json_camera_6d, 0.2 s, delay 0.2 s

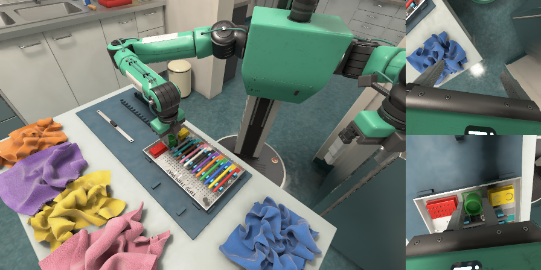R -119 12 746, -5 59 81, 70 -56 45, 33. L 344 52 450, -4 68 73, 100 1 5, 110. Base. Camera 598, 5 -68 -73
{"right": {"position": [-0.119, 0.012, 0.746], "rotation": [-0.715, -0.586, 0.381, 0.697, -0.560, 0.448], "gripper": 0.033}, "left": {"position": [0.344, 0.052, 0.450], "rotation": [-0.026, -0.734, 0.678, 0.999, 0.011, 0.051], "gripper": 0.110}, "base": [0.000, 0.000, 0.000]}

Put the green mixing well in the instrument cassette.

{"right": {"position": [-0.119, 0.012, 0.752], "rotation": [-0.727, -0.526, 0.442, 0.686, -0.510, 0.519], "gripper": 0.023}, "left": {"position": [0.344, 0.052, 0.450], "rotation": [-0.026, -0.734, 0.678, 0.999, 0.011, 0.051], "gripper": 0.110}, "base": [0.000, 0.000, 0.000]}
